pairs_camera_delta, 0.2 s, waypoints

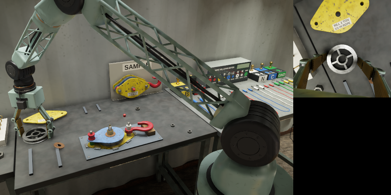R -539 177 1163, -1 90 44, 100 5 -8, 134. Camera 694, 1 -90 -44

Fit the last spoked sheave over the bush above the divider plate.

position x=+0 y=+0 z=+0 rotation rx=+0.0 ry=+0.0 rz=+0.0 grip=-28
